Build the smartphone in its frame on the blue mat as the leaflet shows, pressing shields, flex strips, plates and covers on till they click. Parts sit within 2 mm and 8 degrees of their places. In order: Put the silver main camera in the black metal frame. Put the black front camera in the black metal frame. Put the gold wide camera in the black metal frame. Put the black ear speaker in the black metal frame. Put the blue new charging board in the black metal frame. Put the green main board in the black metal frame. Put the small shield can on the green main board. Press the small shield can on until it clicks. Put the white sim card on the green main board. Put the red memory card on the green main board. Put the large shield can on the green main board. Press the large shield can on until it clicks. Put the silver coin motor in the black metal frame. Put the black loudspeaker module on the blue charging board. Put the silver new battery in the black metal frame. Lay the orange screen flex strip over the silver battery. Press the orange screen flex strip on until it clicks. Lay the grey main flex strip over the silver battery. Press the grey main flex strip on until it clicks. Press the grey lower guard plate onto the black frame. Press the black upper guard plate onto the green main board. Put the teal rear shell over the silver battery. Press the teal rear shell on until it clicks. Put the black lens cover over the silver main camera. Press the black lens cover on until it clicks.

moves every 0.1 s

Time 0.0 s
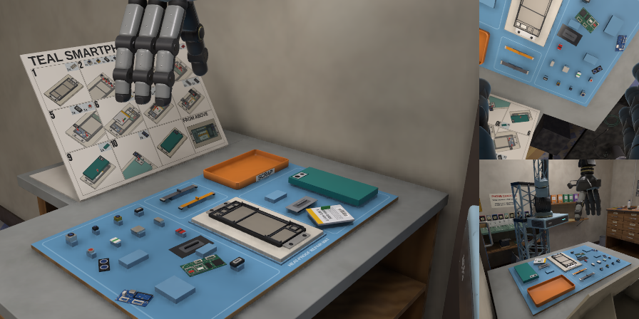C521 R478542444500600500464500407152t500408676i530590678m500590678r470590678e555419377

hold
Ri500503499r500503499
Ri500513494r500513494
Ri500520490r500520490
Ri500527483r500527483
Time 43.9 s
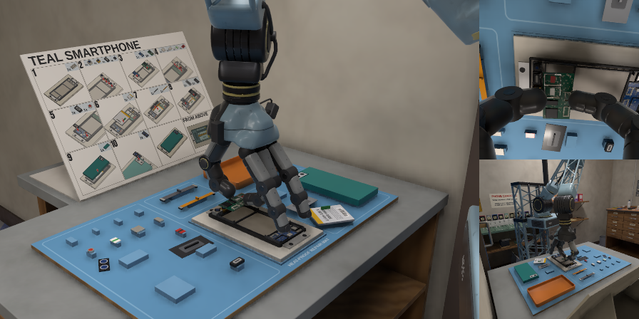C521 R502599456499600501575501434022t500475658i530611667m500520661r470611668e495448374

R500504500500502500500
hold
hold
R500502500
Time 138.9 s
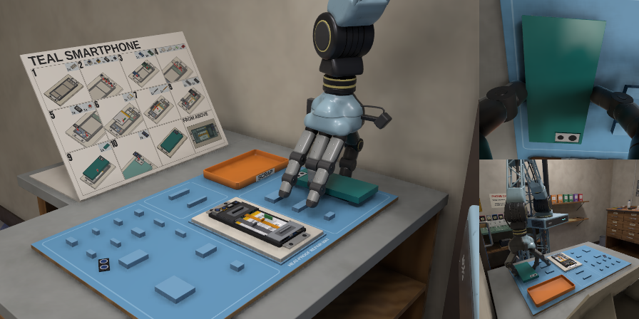C521 R548604487500600500433500426068t500453673i530615665m500545674r470614666e571442420

Ri500494504r500492505
hold
Ri500495503r500496502
R500499500
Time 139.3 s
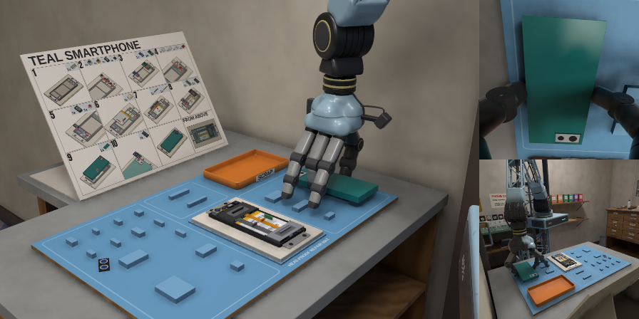C521 R548604487500600500433500426068t500453672i530608670m500545673r470607670e571442420

R500497500
R499494499
R496492496
R492491492
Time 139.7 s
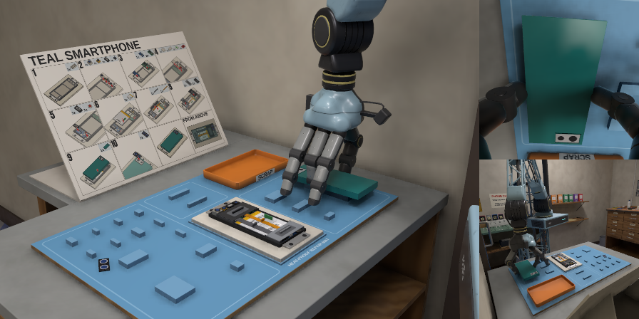C521 R547601485500600500433500426068t500453672i530606671m500545673r470606670e571441419

R486491486
R479492479
R470494470
R463495464500500501500
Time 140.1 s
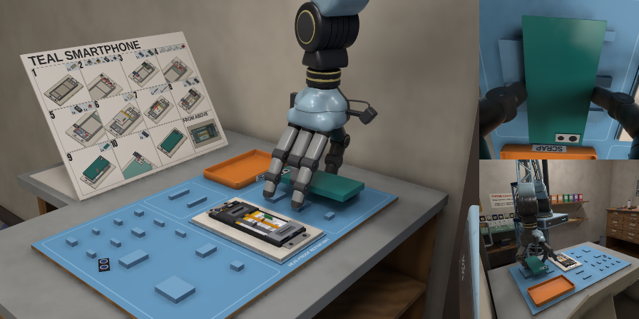C521 R537598475500600500433500426068t500453672i530606671m500545673r470606670e566437413

R460496461e475488479
R460497460e474489479
R460498460500500500500e476491480
R462499462
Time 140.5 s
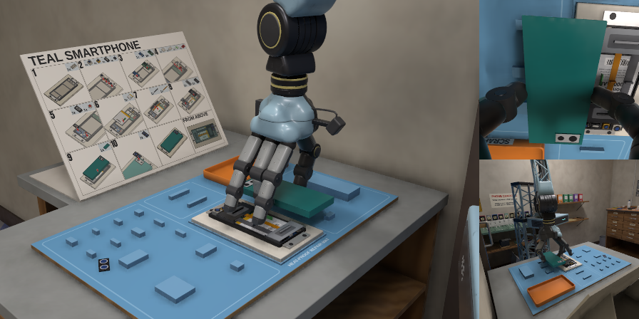C521 R520597459499600501433500426068t500453672i530606671m500545673r470606670e556432404

R467500467
R474502474
R483504483500500501500
R490506489
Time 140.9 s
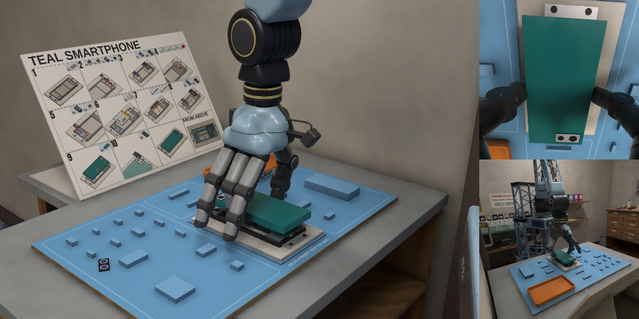C521 R510598449499600501433500426068t500453672i530606671m500545673r470606670e549431400

R495505495
hold
hold
hold
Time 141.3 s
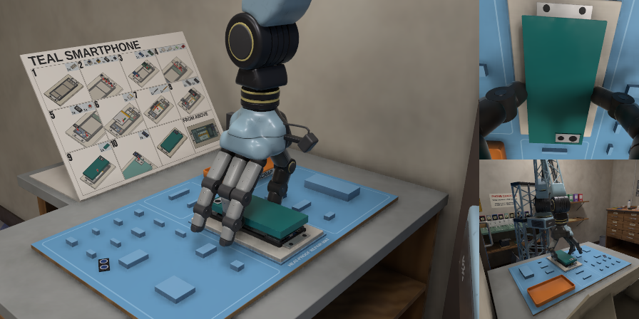C521 R509599449499600501433500426068t500453672i530606671m500545673r470606670e548431400

R500502500
R500504500
R500507500
R500508500
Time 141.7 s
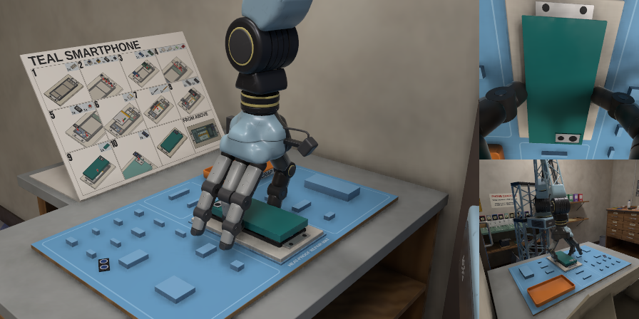C521 R509601449499600501433500426068t500453672i530606671m500545673r470606670e547432401

hold
R500502500
hold
R500500500
Rt500504499m500494499
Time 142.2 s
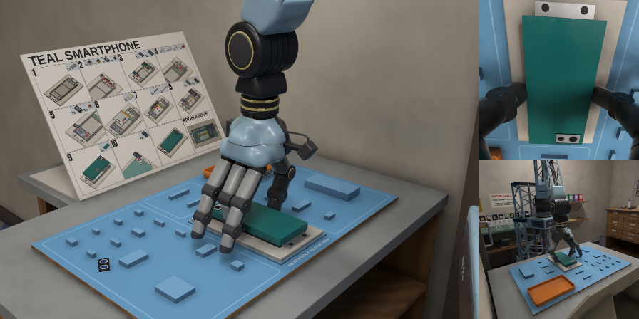C521 R509602449499600501433500426068t500453672i530606671m500545673r470606670e546433402

Rt500501500m500498500
Rt500500501m500500501
Rt500499502m500501502
Rt500499502
Rt500498503m500501503
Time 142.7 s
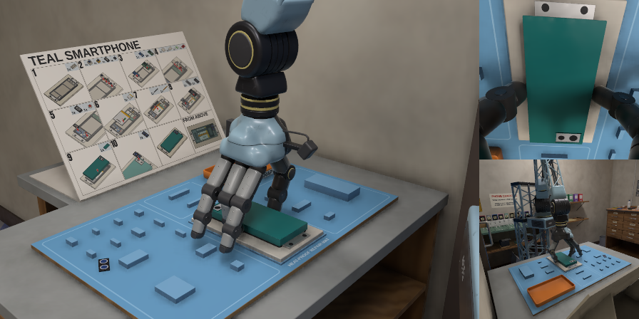C521 R509602449499600501433500426071t500452673i530606671m500547675r470606670e546433402

Rt500496503m500503503
Rt500494503m500505503
Rt500494502
Rt500494502m500506502
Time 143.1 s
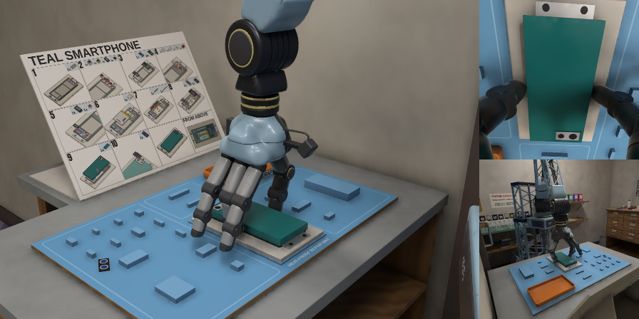C521 R509602449499600501433500426076t500448676i530606671m500548678r470606670e547433402

Rt500497501m500506502
Rt500501500m500507502
Rt500500499i500519486m500504501r500518487
R500500499t500503499m500502500
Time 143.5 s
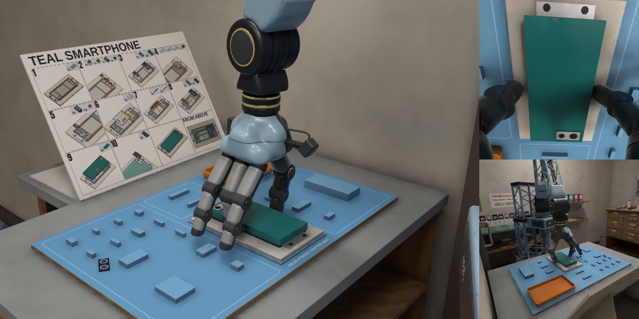C521 R509601449498600500433499426079t500446677i530610668m500548678r470610668e548433402

R500495499t500502499i500514490m500496499r500513490
R499490499i500505495m500501500r500505496
R500487500t500501500m500499500r500502498
R500491500t500504499i500501499m500497497
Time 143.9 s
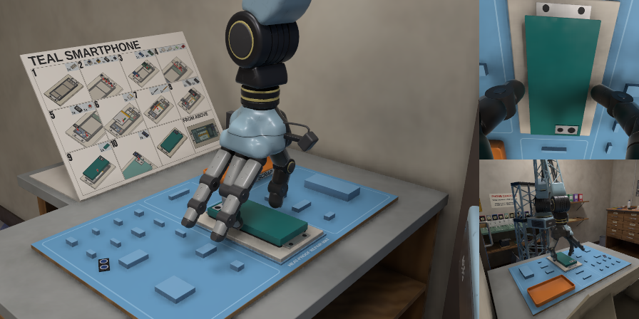C521 R509599448498600501433500426077t500448676i530623658m500548678r470624657e548431400

R500497501t500507494m500492491
R500503500t500510489m500490487
R500505500t500511485m500491486
R500506500t500509488m500497492
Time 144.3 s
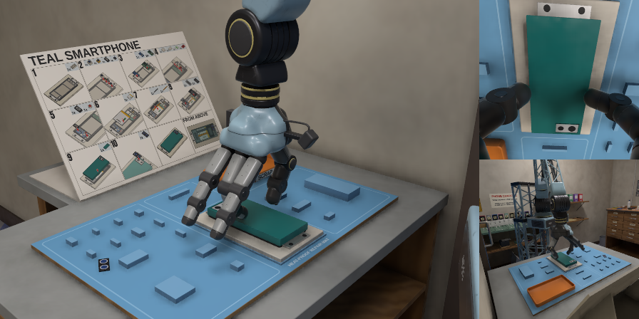C521 R509598449499600501433500426054t500459666i530625657m500536665r470624657e548431400

R499506500499500499500t500502496m500497495
R499506500t500499500m500499498
R499505500t500499500
R500504500t500501498
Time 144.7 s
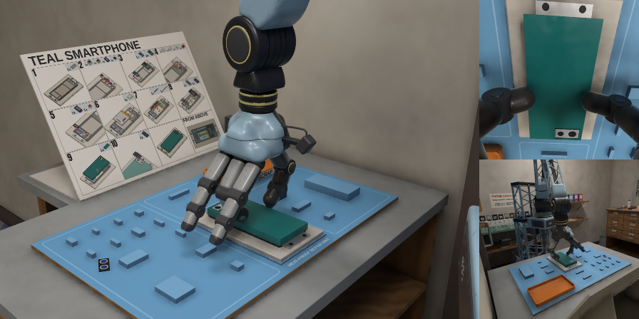C521 R509601449499600500433500426048t500462660i530625657m500534660r470624657e547433402

R500503500t500500502m500498499r500500501
R500504500t500502501i500496504m500494498r500496504
R500507499t500500499i500501500m500499500r500500501
R500512499t500501499m500502501r500501499
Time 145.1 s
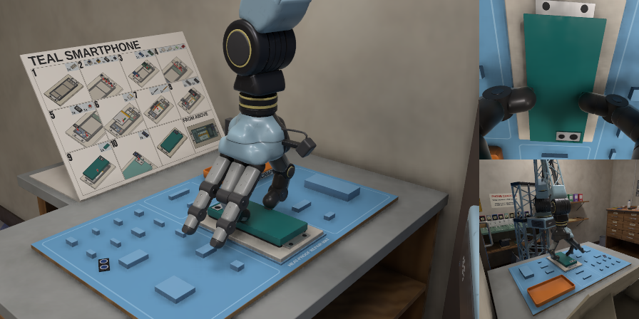C521 R509602449499600500433500426043t500464659i530624658m500530659r470623658e546433403

R500516499t500501499i500501499
R500514498t500501500m500503502
Ri500501499m500503503r500503497
Rt500501503m500503505
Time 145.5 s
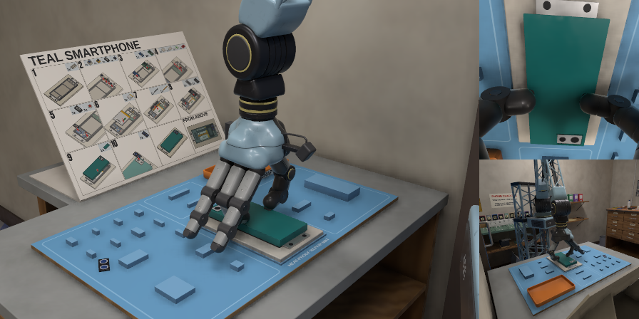C521 R509603449500600501433501426045t500464655i530623659m500532657r470622659e545434403

R500511498t500499505i500502498m500506507
R500505498m500508509
R500498498t500499506m500509509
R500491498t500498505m500511508
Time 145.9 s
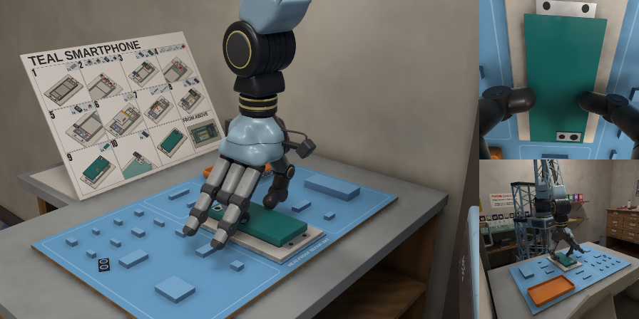C521 R509602449500600500433500426046t500463660i530623659m500533662r470622659e546433402

R500485498i500503497m500512507
R500488499t500499501m500506502
R500495500t500500499m500497497
Rm500495496
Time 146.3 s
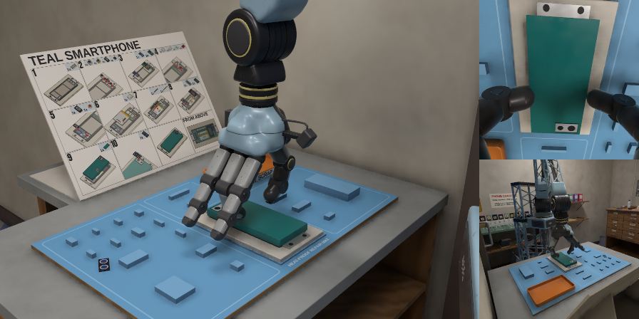C521 R509598449499600500433500426056t500462662i530622659m500541666r470622659e548431400

Rm500495497
R500499499500499499500t500501497i500502498m500497498r500503497
R496496498500497499500t500504497m500495497
R490494496500494500500t500507497m500492497
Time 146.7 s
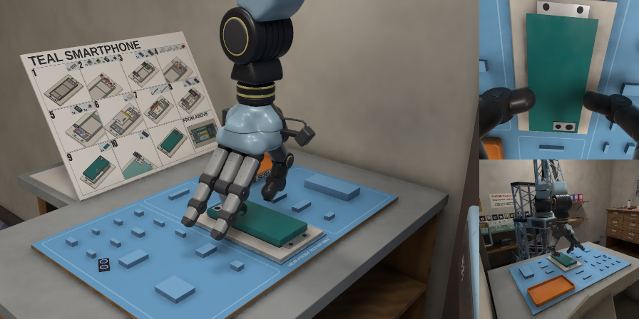C521 R508597448500600500434500425048t500463659i530622660m500535662r470622660e548431399

R482495492500488500500t500509499i500503497m500490498r500503497
R474499487500483500500t500499501i500503497m500498499r500503498
R463502482500480500500t500495501m500499500r500503497
R455503478500479500500t500498500m500497500r500503497
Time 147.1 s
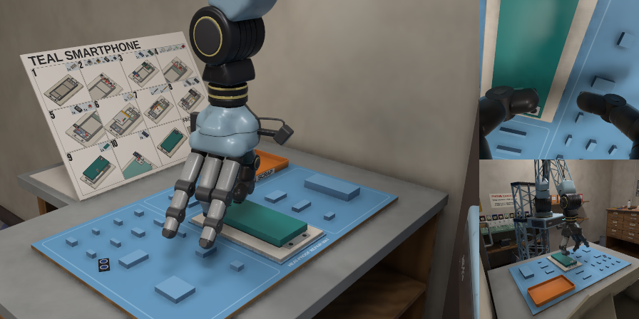C521 R495597442500600500456500410040t500466658i530621661m500529660r470623658e544431398

R451504477500479500500t500504500
R451506476500480500500t500503500m500499500
R451506477500480501500t500505499i500503498m500496498r500498502
R452507476500480501500t500501500i500504496m500499500r500501500
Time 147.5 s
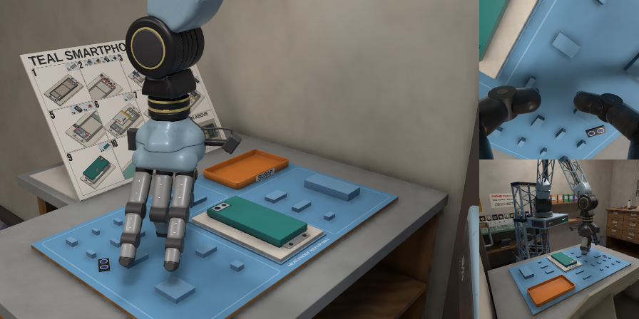C521 R474599432500600500485500401032t500470658i530622660m500525659r470624658e534435399

R451508477500480501500
R452509477500480500500t500502499i500500499m500497499r500499501
R459509480500480500500t500501500i500501499m500501501r500499500
R468509484500481501500t500501500m500499500
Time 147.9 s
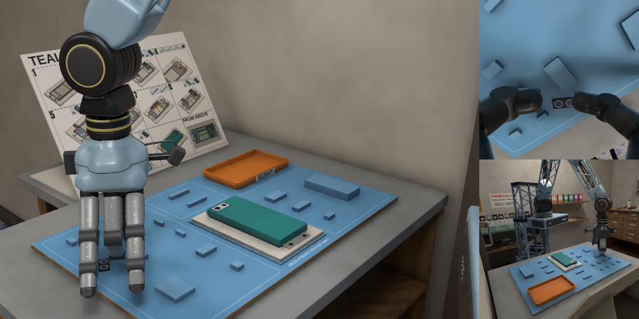C521 R456603424501600500514500401030t500471658i530624657m500524660r470622659e523442400

R479508490500485501500t500502500i500502499m500502501r500502498
R488508494500491501500t500502500r500503497
R494506497500496501500r500503497
Rr500505496
